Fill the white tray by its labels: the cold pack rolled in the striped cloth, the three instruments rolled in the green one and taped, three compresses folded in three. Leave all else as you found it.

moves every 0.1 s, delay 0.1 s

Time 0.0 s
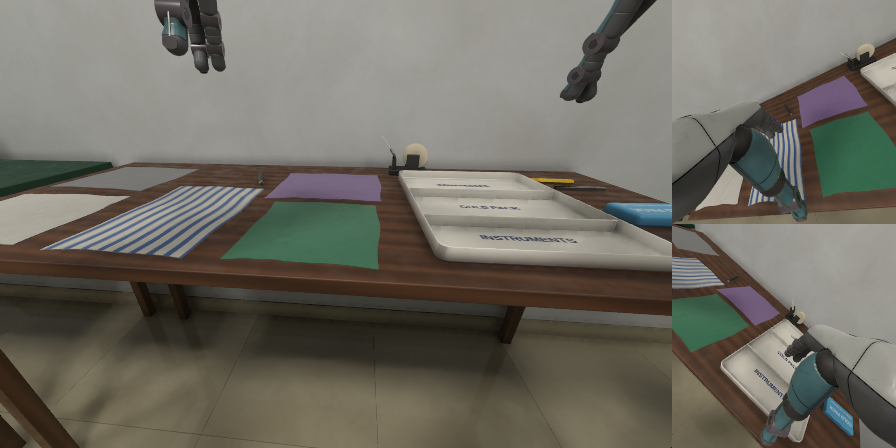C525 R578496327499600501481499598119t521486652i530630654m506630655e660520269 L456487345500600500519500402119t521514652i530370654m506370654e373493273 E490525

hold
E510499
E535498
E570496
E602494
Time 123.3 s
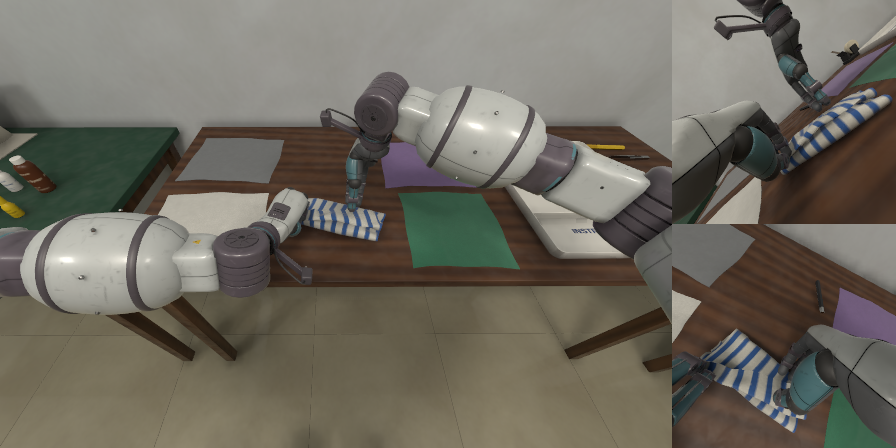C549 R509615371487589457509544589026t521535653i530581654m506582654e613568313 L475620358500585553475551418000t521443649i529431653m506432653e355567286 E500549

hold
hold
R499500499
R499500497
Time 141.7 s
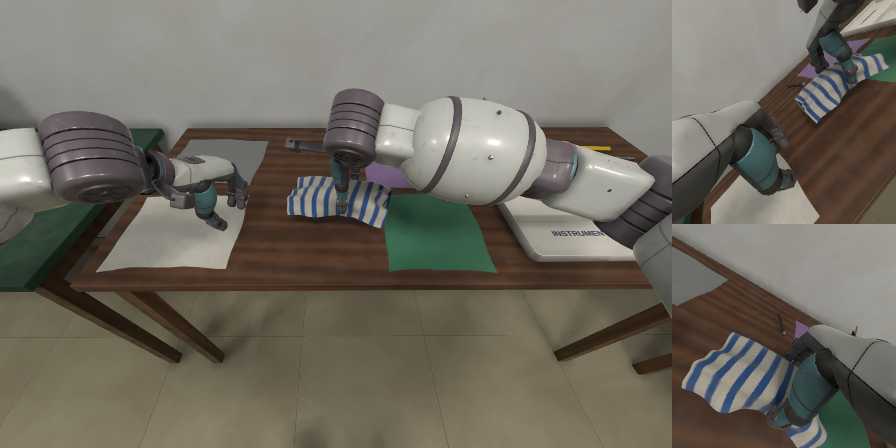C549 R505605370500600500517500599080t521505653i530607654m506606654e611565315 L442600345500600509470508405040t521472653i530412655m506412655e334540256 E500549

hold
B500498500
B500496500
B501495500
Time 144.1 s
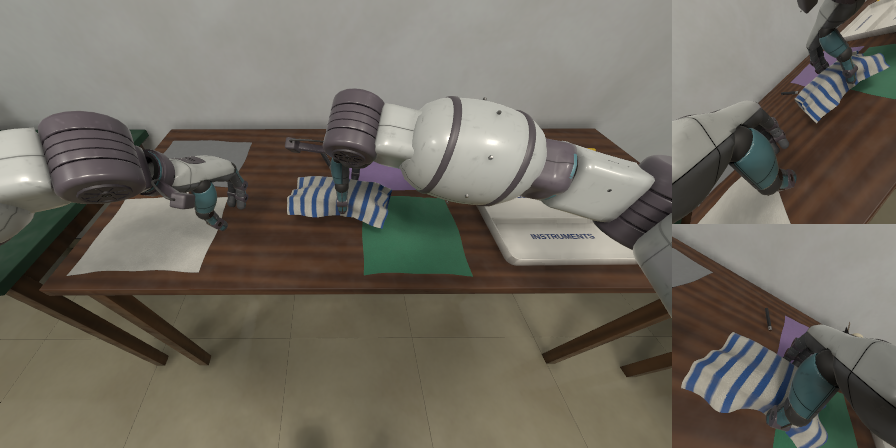C549 R505605370500600500517500599080t521505653i530607654m506606654e611565315 L442600345500600509470508405040t521472653i530412655m506412655e334540255 E500549

B501494500
B501493500
B501492500
B501491500
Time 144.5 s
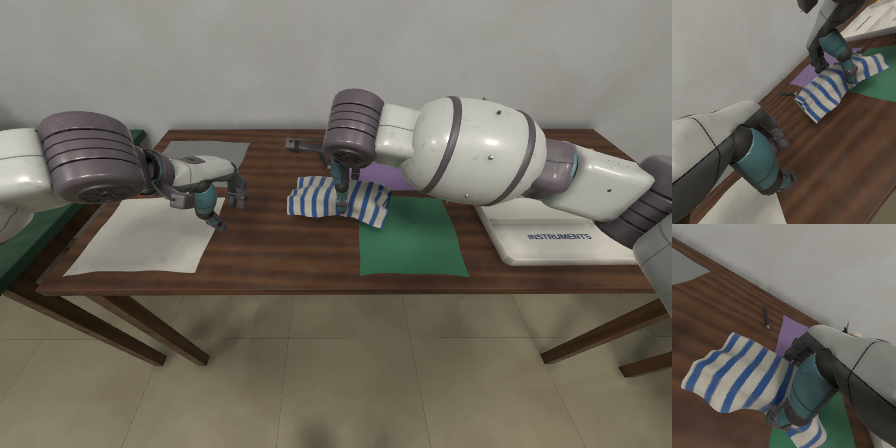C549 R505605370500600500517500599080t521505653i530607654m506606654e611565315 L442600345500600509470508405040t521472653i530412655m506412655e333540255 E500549

B502490500
B502489500
B502489500
B502489500
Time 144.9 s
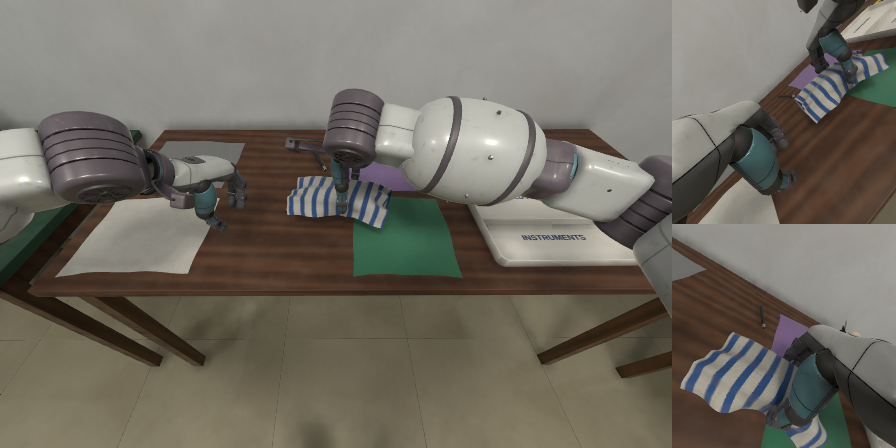C549 R505605370500600500517500599080t521505653i530607654m506606654e611565315 L442600345500600509470508405040t521472653i530412655m506412655e333540255 E500549

B502490500
B501490500
B501491500
B501491500
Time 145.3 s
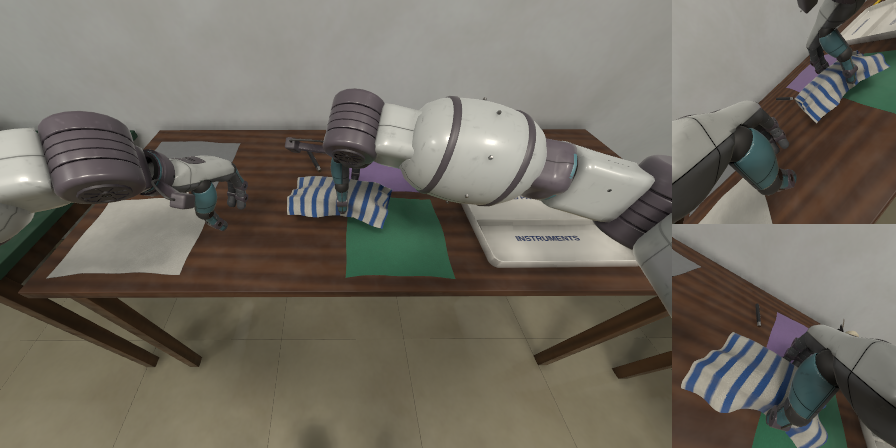C549 R505605370500600500517500599080t521505653i530607654m506606654e611565315 L442600345500600509470508405040t521472653i530412655m506412655e333540255 E500549

B501492500
B501494500
B501495500
hold
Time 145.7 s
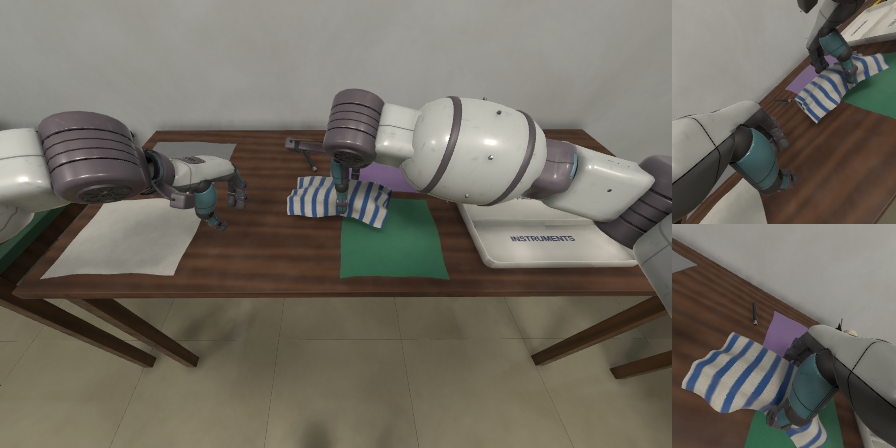C549 R505605370500600500517500599080t521505653i530607654m506606654e611565315 L442600345500600509470508405040t521472653i530412655m506412655e333540255 E500549

B500498500
hold
B500498500
B501497500
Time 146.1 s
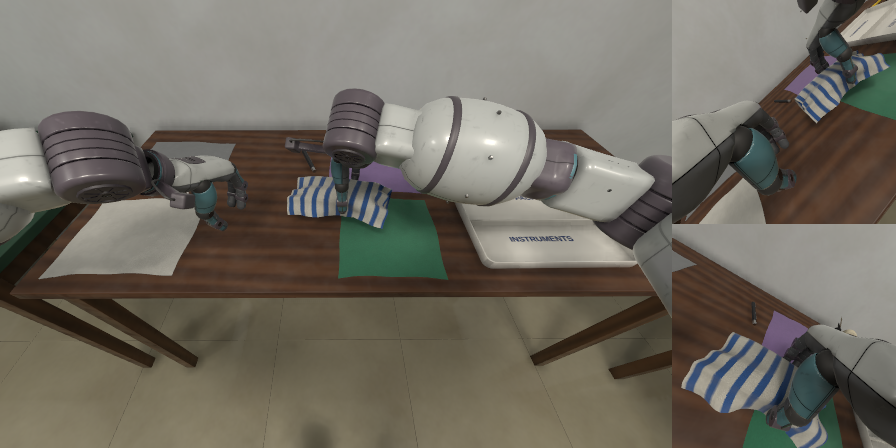C549 R505605370500600500517500599080t521505653i530607654m506606654e611565315 L442600345500600509470508405040t521472653i530412655m506412655e334540256 E500549

B501496500
B501494500
B501493500
B501491500
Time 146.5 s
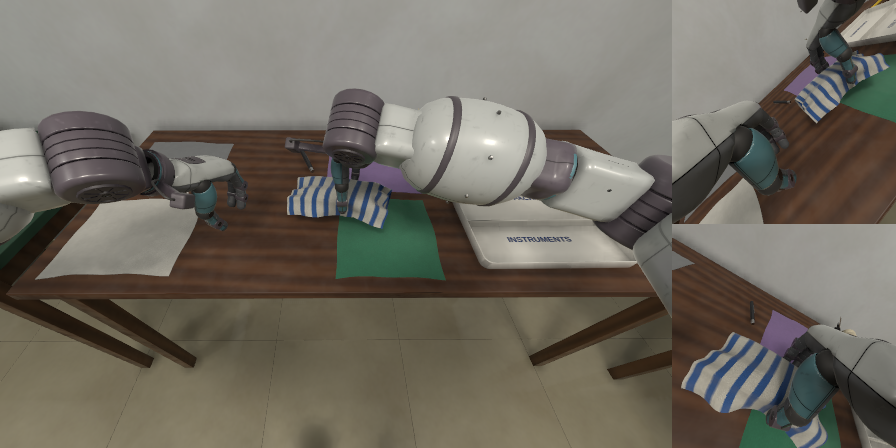C549 R505605370500600500517500599080t521505653i530607654m506606654e611565314 L442600345500600509470508405040t521472653i530412655m506412655e334540255 E500549

B502491500
B502490500
B502490500
B501489500
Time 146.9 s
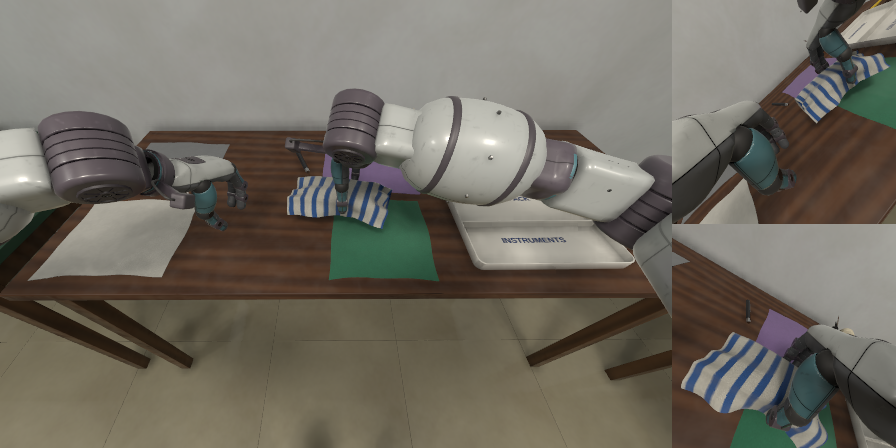C549 R505605370500600500517500599080t521505653i530607654m506606654e611565315 L442600345500600509470508405040t521472653i530412655m506412655e333540255 E500549

B502489500
B502489500
B502490500
B501491500
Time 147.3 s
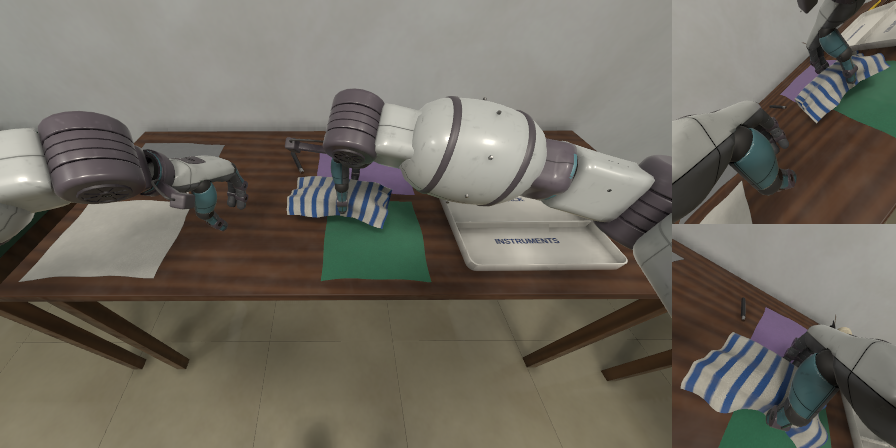C549 R505605370500600500517500599080t521505653i530607654m506606654e611565315 L442600345500600509470509405040t521472653i530412655m506412655e334540256 E500549

B501492500
B501493500
B501494500
B501496500
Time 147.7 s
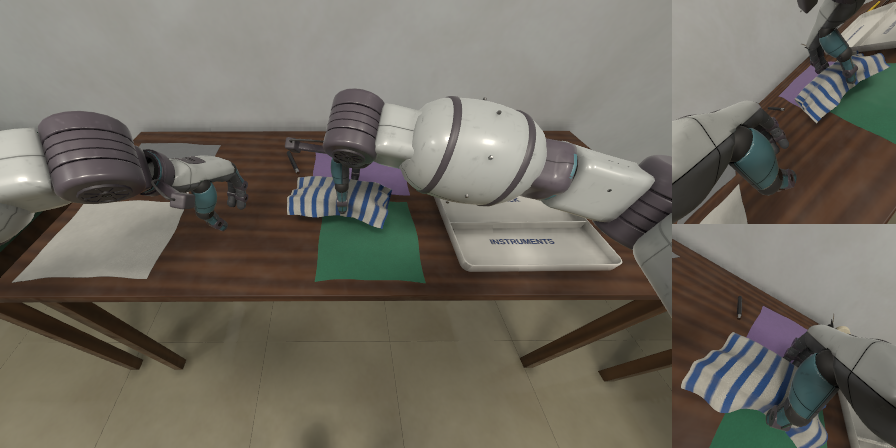C549 R505605370500600500517500599080t521505653i530607654m506606654e611565315 L442600345500600509470508405040t521472653i530412655m506412655e334540256 E500549

B500497500
hold
hold
B501498500
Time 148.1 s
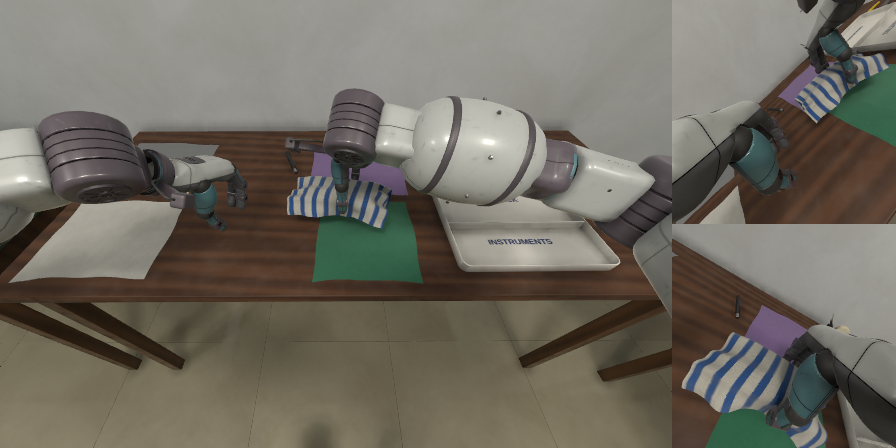C549 R505606370500600500517500599080t521505653i530607654m506606654e611565314 L442600345500600509470508405040t521472653i530412655m506412655e334540255 E500549

B501496500
B501495500
B501494500
B501492500
